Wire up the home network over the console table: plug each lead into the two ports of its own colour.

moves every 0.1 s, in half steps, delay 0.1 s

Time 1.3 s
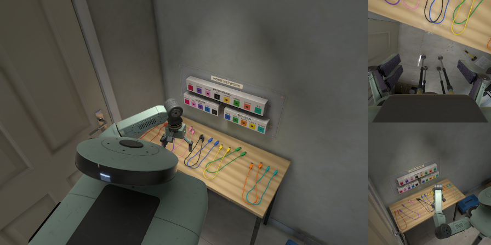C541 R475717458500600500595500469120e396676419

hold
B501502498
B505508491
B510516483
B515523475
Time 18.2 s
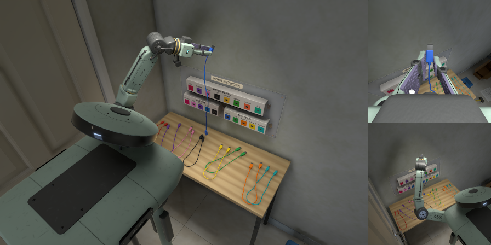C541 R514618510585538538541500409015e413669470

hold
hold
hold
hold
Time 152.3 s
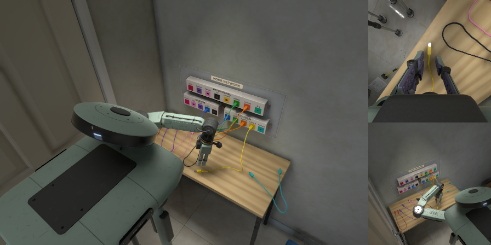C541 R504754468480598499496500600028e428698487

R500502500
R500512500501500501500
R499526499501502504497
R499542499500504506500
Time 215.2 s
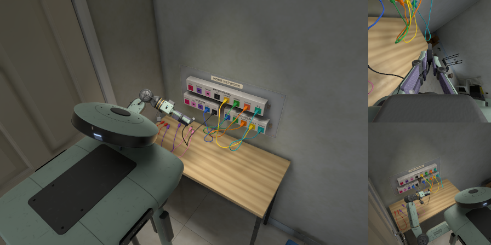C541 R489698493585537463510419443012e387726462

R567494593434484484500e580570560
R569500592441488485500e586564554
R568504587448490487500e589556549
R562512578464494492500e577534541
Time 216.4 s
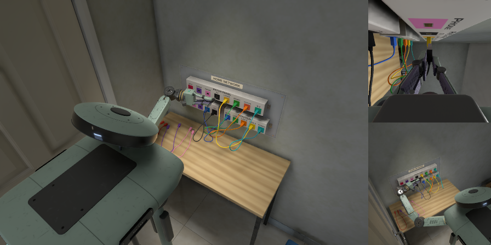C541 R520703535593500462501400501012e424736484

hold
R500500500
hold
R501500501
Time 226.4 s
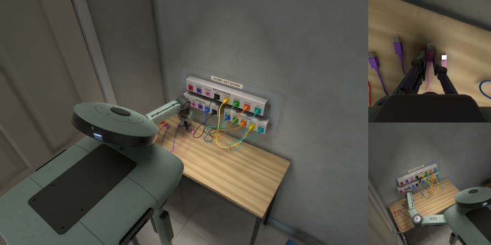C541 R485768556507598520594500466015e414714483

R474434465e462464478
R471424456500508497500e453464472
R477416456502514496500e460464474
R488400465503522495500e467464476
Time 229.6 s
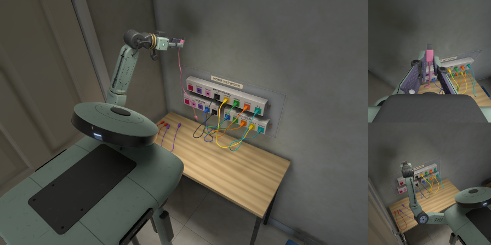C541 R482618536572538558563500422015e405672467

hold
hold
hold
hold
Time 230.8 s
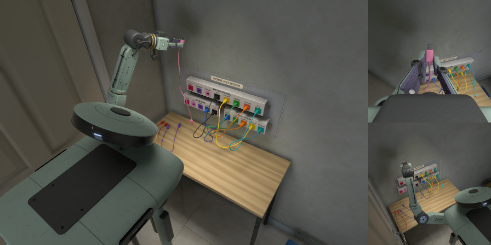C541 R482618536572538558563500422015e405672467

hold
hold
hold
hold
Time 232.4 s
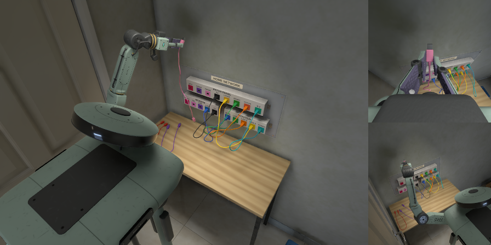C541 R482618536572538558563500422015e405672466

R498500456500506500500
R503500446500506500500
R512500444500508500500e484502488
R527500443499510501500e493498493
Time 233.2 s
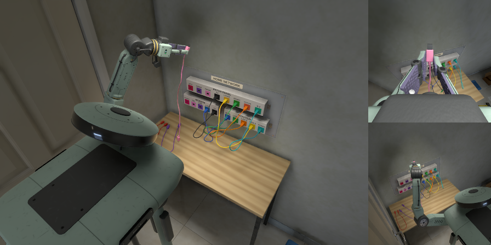C541 R491618513579538549553500415015e402673465

R539510433500514500500e500506503
R536522438500512500500e497514505
R538534447500512500500e498520510
R545546454499512501500e499524514
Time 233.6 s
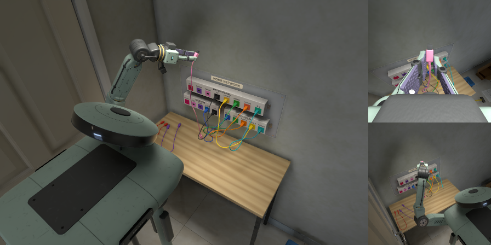C541 R499621499583537542545501411015e401676466

R549560464496512504500e503524516
R542570475495510510500e504520513
R526582487492504515500
R498592504489496521500
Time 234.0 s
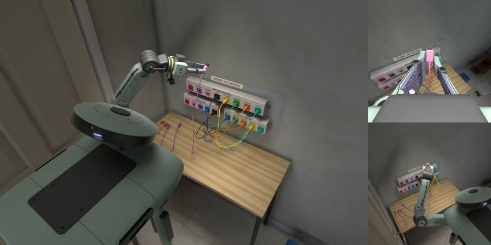C541 R509635492584542535538500408015e401681468

R471602521486488526500e475516487
R446604535483478529500e463510474
R431600540483472529500e461508468
R422598545483472529500e463508468
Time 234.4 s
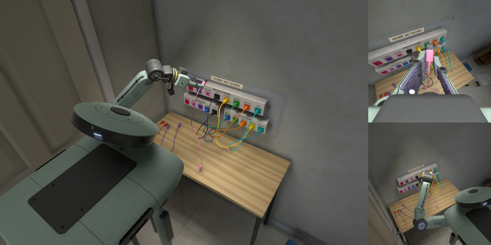C541 R501657498570561538549498413015e394684464

R420594548482472527500e468508470
R417592548477472526500e470510473
R414592548476474524500e473514476
R414590548478474523500e477510478
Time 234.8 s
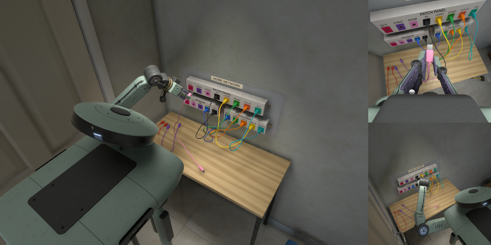C541 R483678508548578540566497425015e387688458

R421588550480474523500e484506482
R440586553482478522500e499502499
R461590562482482522500e513502518
R495588569480490520500e535500542
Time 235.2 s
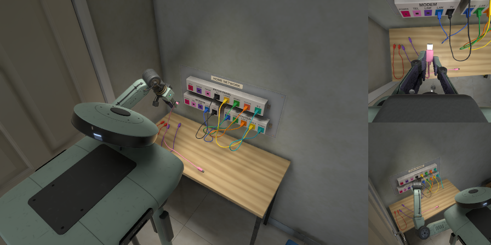C541 R468697519529590533579498438015e386689458

R523590576482494519500e553504560
R540582577485496516500e569504567
R548574578487498512500e572510565
R550560574491500508500e572512559
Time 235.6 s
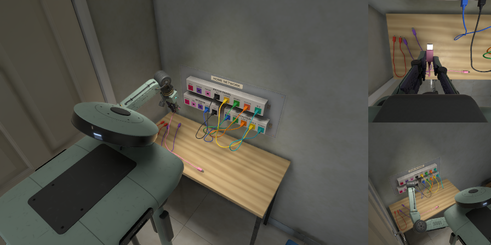C541 R473716535515597521581500442015e400690471

R550546568496500504500e570508550
R549532564
R548522559
R542516553
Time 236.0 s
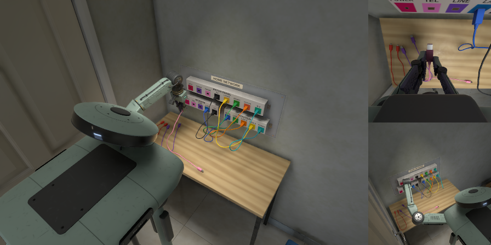C541 R482726550512598516582500442015e414693481

R539514546
R528510534
R519506521
R509500510
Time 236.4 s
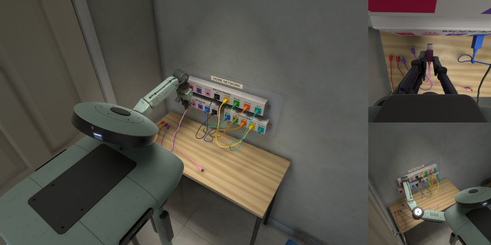C541 R489729558512598517582500442015e423694485

hold
R503498500
hold
hold
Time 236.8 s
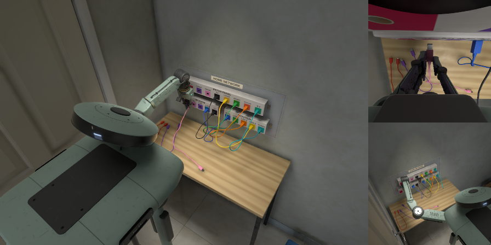C541 R489729559512598517582500442015e423694485

R504500504499500501500e510492502
R509500510e517492504
R512500513e522494507
R511500512500498500500
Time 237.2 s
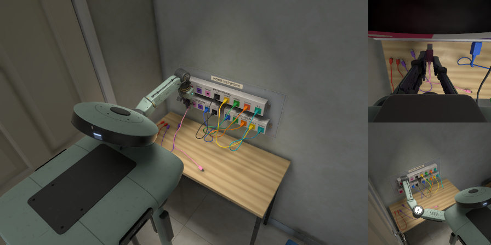C541 R491729561512598517582500442015e426693486

R507500507
hold
hold
hold
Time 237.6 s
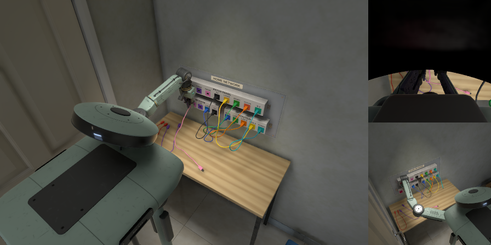C541 R492729562511598516582500443015e427693486

R505500506
R509500510
R511500512501500499500
R512500511503502497500
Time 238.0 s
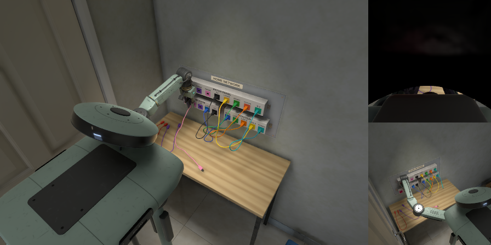C541 R493729563511598516582500443015e430693487

R512500511504502496500
R514500512
hold
R514500512
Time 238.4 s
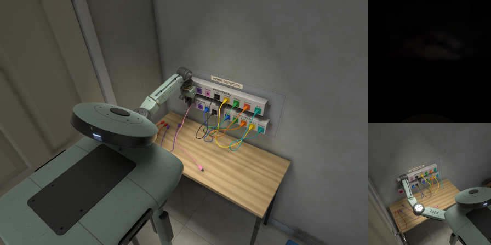C541 R493729563511598516582500443015e430693487

hold
hold
hold
hold
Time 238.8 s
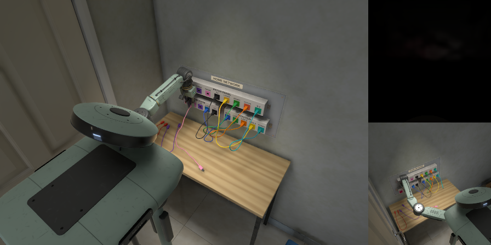C541 R493729563511598516582500443015e430693487

hold
hold
hold
hold
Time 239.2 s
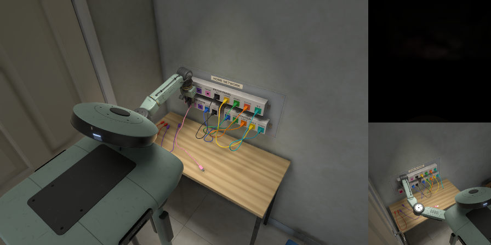C541 R493729563511598516582500443015e431693487

hold
hold
hold
R508500506503500497500
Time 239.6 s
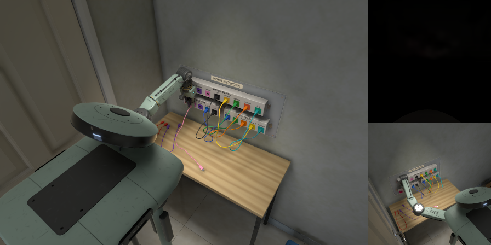C541 R493729563511598516582500443015e430693487

R501500501500500500512
R500500500
hold
hold
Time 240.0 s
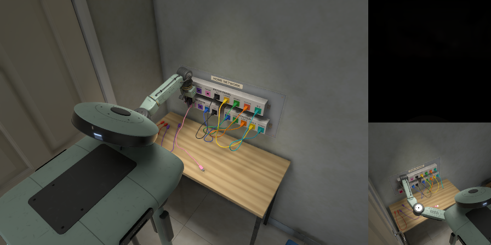C541 R493729564511598516582500443027e430693487

R499498499
R496494496
R495486491
R489474485
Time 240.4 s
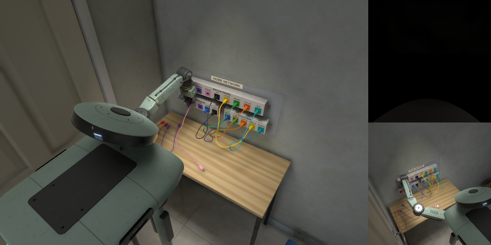C541 R492727563511598516582500443027e429693487

R484464479
R481460466e470476484
R477460451e460472479
R478464434500502500500
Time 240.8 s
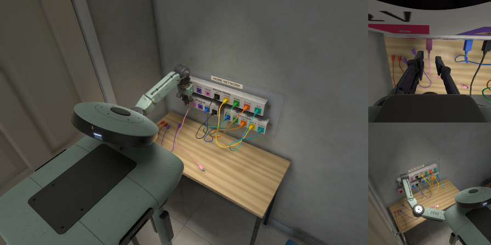C541 R489720557511598516582500443027e425690485

R482468423499506501500
R488460414500516503500
R496444415498528504500e467474473
R506424417500540506500e486462478
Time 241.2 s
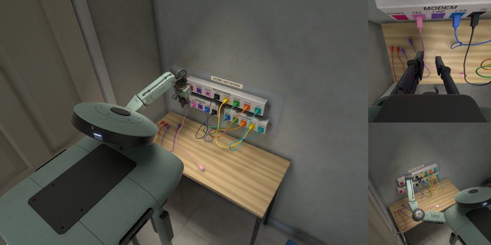C541 R486710538511598516575502434027e412684477

R514416417501550507500e498460483
R522428411504554507500
R524448401507554507500
R526474391508554509500
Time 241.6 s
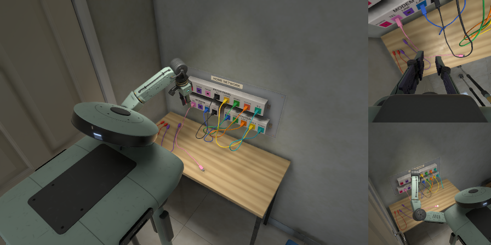C541 R489695518512598516545509411027e411678474

R529494383508556509500e489496491
R532506374507556507500e493500495
R532514374505556509500e500506503
R527530392505556509500e499500499
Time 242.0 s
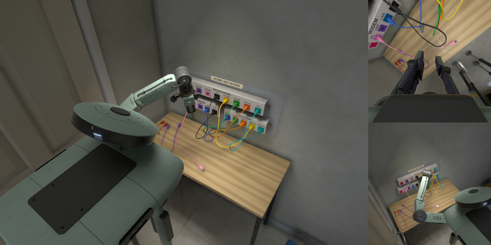C541 R496695492512598518506517402027e409678472

R523550409504556510500e495500497
R515576436500556508500e495528510
R511600461495556510500e488544514
R507622481488558508500e485556513
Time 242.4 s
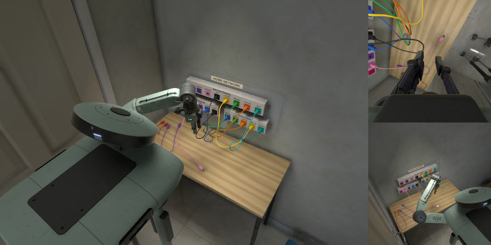C541 R499711478512598514464518408027e407682473

R503628489484556506500e489576521
R500628492480556505500e498600528
R500628492479556503500e503606524
R503626495482550500500e501602516
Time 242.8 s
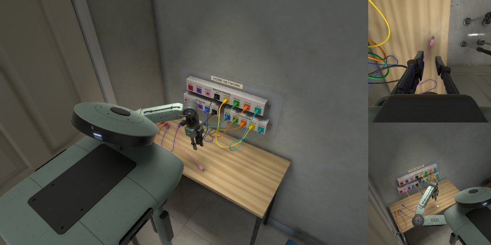C541 R499739476510599496429504430027e406701478

R506618497485544498500e502590509
R508600503490532498500
R508578509496520498500
R507552510
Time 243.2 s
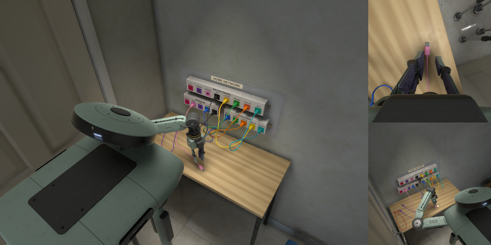C541 R501761476508598485414500450027e407718480

R504530507
R501512504
hold
hold
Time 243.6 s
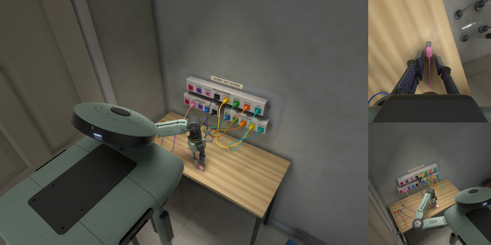C541 R502765477509599485413500450027e408720480

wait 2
R501502499505500490500
R502508496512498481500
R499514493515496475500e448528460
R499518493516496473500e446538452
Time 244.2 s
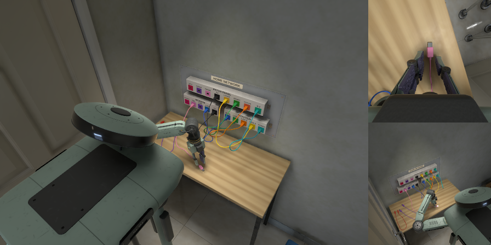C541 R502766477515598489414508450027e404723477

R499522496512496481500
R500524497506498492500
R501522499
R500518500499500501493
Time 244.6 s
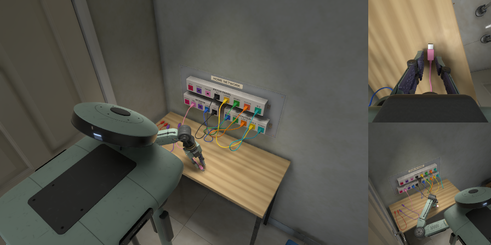C541 R502771476529596498417524449027e396731469

R500512503491500514500
R503508503486500523500
R504504502489500518500
hold
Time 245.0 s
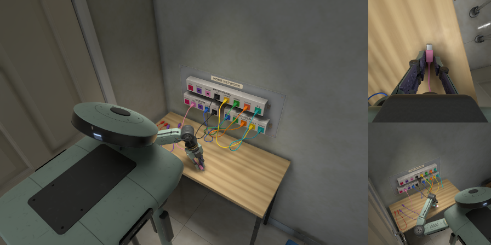C541 R502774476519598492415512448020e402728475

hold
R500500500500500500480
hold
hold
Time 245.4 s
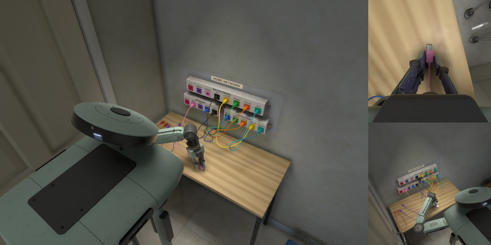C541 R502774476517598491415510448019e402728475

hold
hold
hold
hold
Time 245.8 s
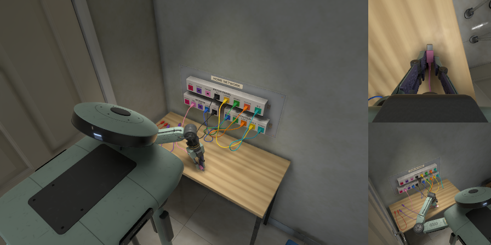C541 R502774476517598491415510448017e402728475

hold
hold
hold
R500492500
R500480500
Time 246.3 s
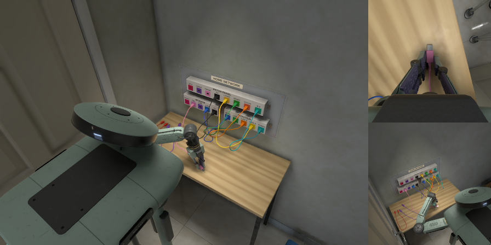C541 R502774476518598491415510448017e402727475

R497464500
R493450498500498500500
R487430501500490500500e492458500
R477416504499478501500e488446495
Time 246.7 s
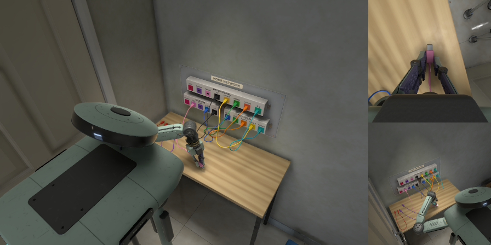C541 R501765476518598491416511446017e402722475

R467402514500464503500e475440487
R459396523501452504500
R456390529507440505500e472416474
R456390532511436503500e472404466
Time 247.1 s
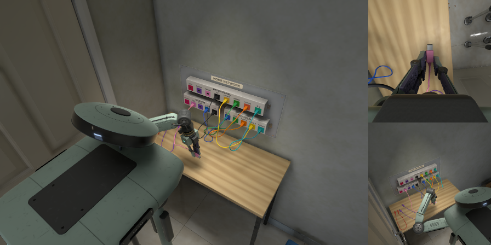C541 R494743480517598498435510424017e396707472

R456384534513434502500
R456388534511436501500
R456386534506434497500e487418458
R457390533499436493500e490428458
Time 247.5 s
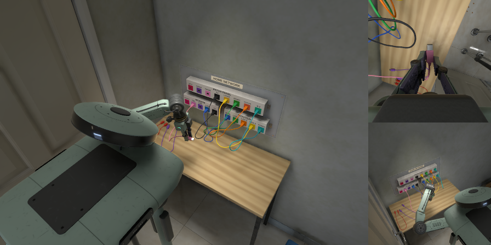C541 R484718487513598515479517404017e392687463

R467398538493438490500e500436467
R478408547489436488500e513438478
R502430562484436488500e532450503
R527456575481438485500e550476535
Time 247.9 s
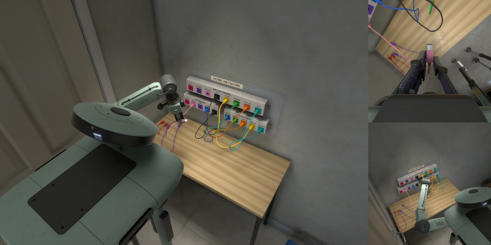C541 R478697496514598515526511404017e394675459

R555480591477438483500e569494559
R568496597477440483500e575498559
R571504597478446485500e576496552
R569508592482456486500e574500546
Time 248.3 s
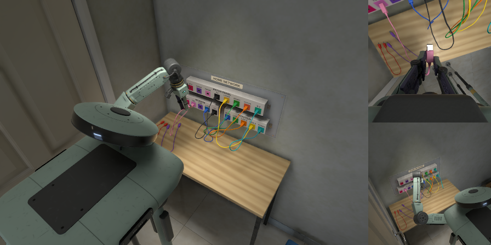C541 R489692515521598504566489426017e410673471

R561514583488470489500e570504542
R554520572492482494500e566508535
R547522565497490497500e562510530
R546524561e559512527
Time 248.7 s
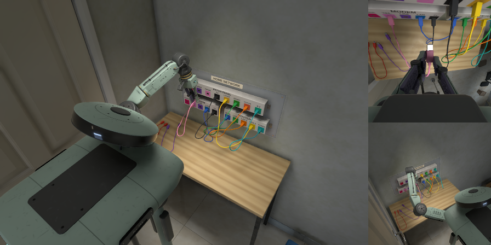C541 R502695532526596499579478442017e426674479

R540524553e555512523
R533522546e549510518
R524516532
R515510519
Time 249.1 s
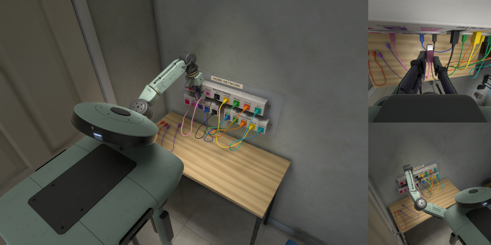C541 R510699542527596500579478443017e436676483

R507506510
hold
hold
hold
